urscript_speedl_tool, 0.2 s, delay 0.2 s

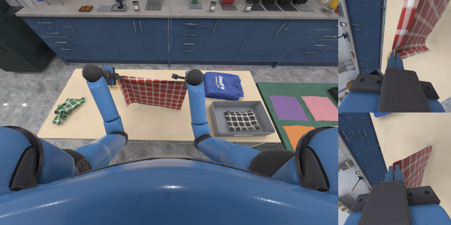R 117 545 512, 2 78 63, -1 63 -78, 6. L -320 514 520, 1 75 67, -1 67 -75, 3. Base. Head 0 62. Camera 867, 0 88 47, 100 0 0

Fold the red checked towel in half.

speedl(in_tool([-0.004, -0.153, 0.050, -0.01, 0.00, 0.00]), a=5) # right
rq_move(255) # right
speedl(in_tool([0.002, -0.163, 0.045, 0.00, 0.00, 0.00]), a=5) # left
rq_move(242) # left
set_base([0.000, 0.000, 0.00])
set_head([0.00, 0.00])
